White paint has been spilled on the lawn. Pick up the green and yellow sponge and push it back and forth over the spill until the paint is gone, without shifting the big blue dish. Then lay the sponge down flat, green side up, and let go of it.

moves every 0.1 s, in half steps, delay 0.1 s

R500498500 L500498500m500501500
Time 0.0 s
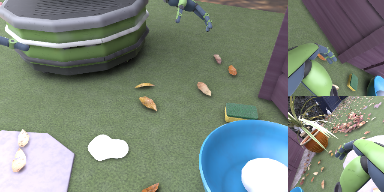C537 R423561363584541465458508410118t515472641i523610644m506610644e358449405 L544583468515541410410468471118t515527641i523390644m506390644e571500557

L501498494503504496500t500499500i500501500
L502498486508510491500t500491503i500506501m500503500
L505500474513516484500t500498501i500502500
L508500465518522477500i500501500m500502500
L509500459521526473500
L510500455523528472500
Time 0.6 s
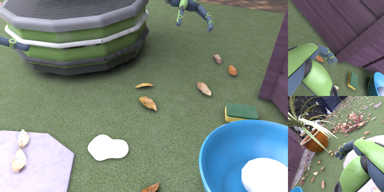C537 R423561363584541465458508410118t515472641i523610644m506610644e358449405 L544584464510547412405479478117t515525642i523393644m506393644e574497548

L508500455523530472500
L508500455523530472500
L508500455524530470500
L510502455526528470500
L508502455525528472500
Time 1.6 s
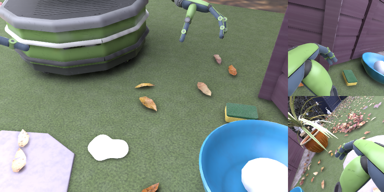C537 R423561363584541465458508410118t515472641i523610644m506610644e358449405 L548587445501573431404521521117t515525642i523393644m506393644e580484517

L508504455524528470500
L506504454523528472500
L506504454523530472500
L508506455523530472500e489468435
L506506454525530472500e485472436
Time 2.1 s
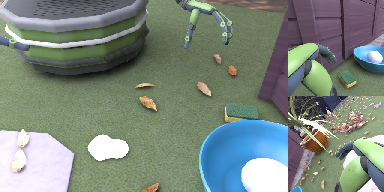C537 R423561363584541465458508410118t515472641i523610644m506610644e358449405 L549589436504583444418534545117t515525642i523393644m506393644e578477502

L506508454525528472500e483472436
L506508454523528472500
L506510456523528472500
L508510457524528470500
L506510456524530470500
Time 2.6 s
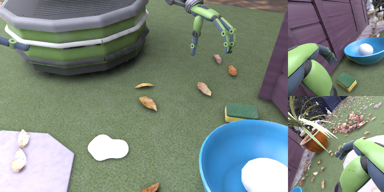C537 R423561363584541465458508410118t515472641i523610644m506610644e358449405 L551591427512590458437540567117t515525642i523393644m506393644e574471489

L506512456523530472500
L506514456523530472500
L507516459525528472500
L507516459525528472500
L507516461525528472500
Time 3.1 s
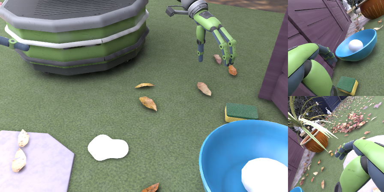C537 R423561363584541465458508410118t515472641i523610644m506610644e358449405 L553595419524592470463537585117t515525642i523393644m506393644e567467475

L507518461523528472500
L507522463523528472500
L506524465523530472500
L506526467523530472500
L508528469524530470500
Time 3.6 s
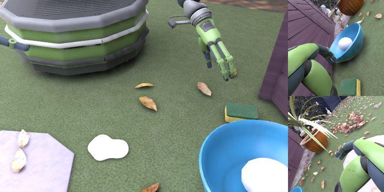C537 R423561363584541465458508410118t515472641i523610644m506610644e358449405 L556600411538590480489526596117t515525642i523393644m506393644e558465463

L509532471524528470500
L511534475523528472500
L509534481523526474500e458520464
L509532485520524477500e466520474
L506526491516520480500
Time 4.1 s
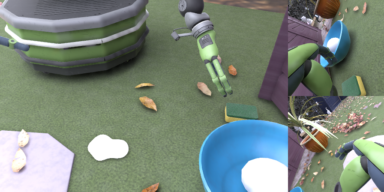C537 R423561363584541465458508410118t515472641i523610644m506610644e358449405 L558607406553584485513509599117t515525642i523393644m506393644e548469455

L505520495513516484500
L502512498508510489500
hold
hold
hold
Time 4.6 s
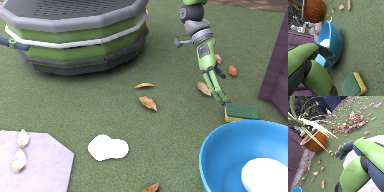C537 R423561363584541465458508410118t515472641i523610644m506610644e358449405 L560610405559580486522500597117t515525642i523393644m506393644e545471452

hold
hold
hold
hold
L515506497
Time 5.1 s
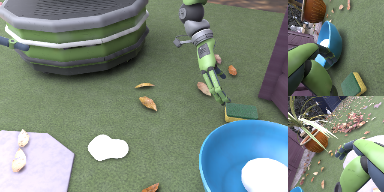C537 R423561363584541465458508410118t515472641i523610644m506610644e358449405 L560610405559580486522500597117t515525642i523393644m506393644e545471452

L532516493
L551530489
L562542485
L564554483
L559562486
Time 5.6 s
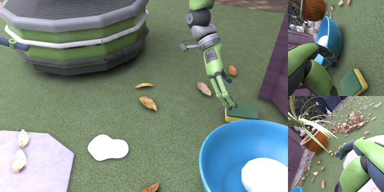C537 R423561363584541465458508410118t515472641i523610644m506610644e358449405 L568616403559580487522500598117t515525642i523393644m506393644e546478455

L543560489
L527554495
L515542497
L506532499
L502518498
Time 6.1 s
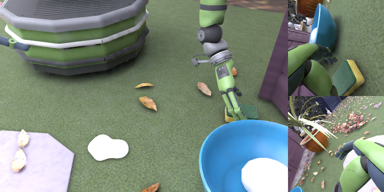C537 R423561363584541465458508410118t515472641i523610644m506610644e358449405 L576628401559580487522500598117t515525642i523393644m506393644e545491459

hold
L500500500
hold
hold
L500500500t500496501i500504500m500505500
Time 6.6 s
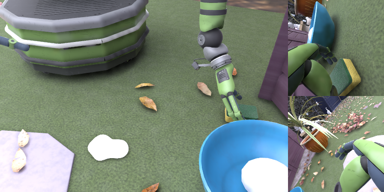C537 R423561363584541465458508410118t515472641i523610644m506610644e358449405 L576629401559580486522500597117t515525642i523393644m506393644e545492459

L500504500
L500508500i500499500m500501500
L500508500t500494501i500503500m500501500
L500508500t500499500i500502500
L500508500t500498501m500502500
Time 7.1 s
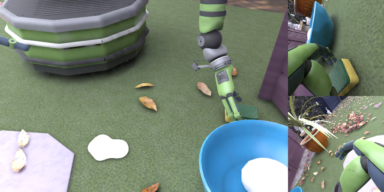C537 R423561363584541465458508410118t515472641i523610644m506610644e358449405 L576631401559580486522500597106t515518644i523397644m506397644e544494460

L500510500t500503499m500501500
L500510500m500499500
L500510500m500499500
L500510500
L500498500
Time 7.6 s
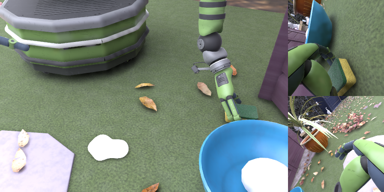C537 R423561363584541465458508410118t515472641i523610644m506610644e358449405 L576633401559580486522501597108t515520643i522398644m506397644e544496460

L502496502i501499500
Li502499500
hold
hold
hold
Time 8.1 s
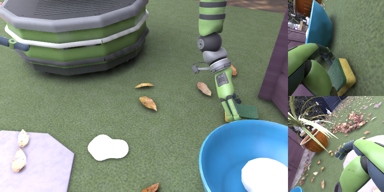C537 R423561363584541465458508410118t515472641i523610644m506610644e358449405 L576633401559580486522500597108t515521643i523397644m506397644e544496460

L500492500
L500486500
L500486500
L500490500
hold
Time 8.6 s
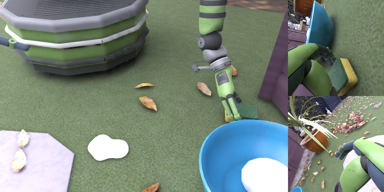C537 R423561363584541465458508410118t515472641i523610644m506610644e358449405 L576631401559580486522500597108t515521643i524397644m506397644e544494460

Li499500500
hold
Lt500496500i500503500m500503500
L504498499500498500500t500494503i500508500m500508500
L507498497t500490502i500512500m500512500
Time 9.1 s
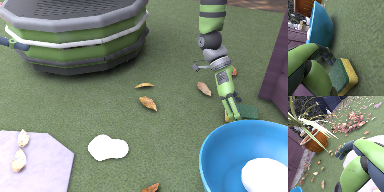C537 R423561363584541465458508410118t515472641i523610644m506610644e358449405 L576631401559580486522500597104t515518643i523399644m506399644e544494460

Lt500490500i500512500m500512500
Lt500495498i500512500m500512500
L502498500t500497499i500512500m500512500
Li500512500m500512500
Lt500490500i500511500m500511500
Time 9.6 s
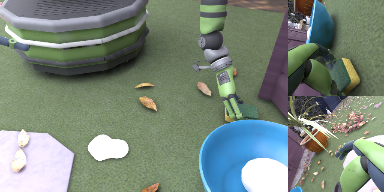C537 R423561363584541465458508410118t515472641i523610644m506610644e358449405 L577631401559580487521500598076t515510644i523419644m506420644e544494460

Lt500491501i500505500m500505500
Lt500491502i500505500m500504500
Lt500488502
Lt500488502
Lt500495501i500506499m500503499
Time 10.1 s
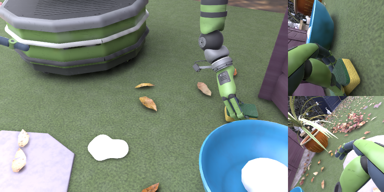C537 R423561363584541465458508410118t515472641i523610644m506610644e358449405 L577631401559580487521500598058t515499645i523425645m506427644e544494460

Lt501485503i499515497m500509498
Lt501473503i498521494m500513497
Lt501470502i498521494m500512497
Lm500510497
Lt502485500i499512497m500508499
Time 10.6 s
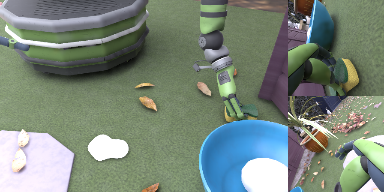C537 R423561363584541465458508410118t515472641i523610644m506610644e358449405 L577631401559580487521500598031t514483648i522438642m506436642e544494460

Lt502493500i499508499m500506500
Lt501497499i500506499m500504500
Lt501497500i500505499
Lt501497500i500505499m500503499
L498498502t501498500i500504499
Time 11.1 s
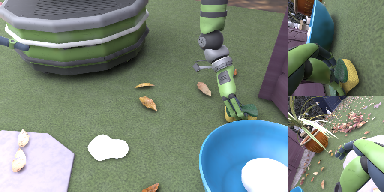C537 R423561363584541465458508410118t515472641i523610644m506610644e358449405 L577631401559580487521500598035t514488646i523438644m506438644e544494460

L490482500500502500500t501498500i500504499
L476462496500508500500t501498500i500504499m500503499
L445446488500514500500i499504499
L415440477500520500500t500497500m500502500
L387448472500524500500i499504499
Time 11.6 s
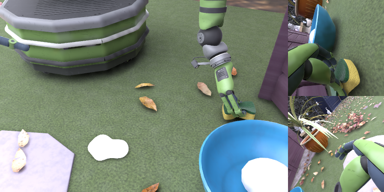C537 R423561363584541465458508410118t515472641i523610644m506610644e358449405 L571625399558580484526500596039t515491646i523436644m506437644e544486456

L378458468500526500500t500497500
L374470467500526500500t500498500i500504499e460472462
L374476467500524500500
L372482467500524500500
L370488468500524500500
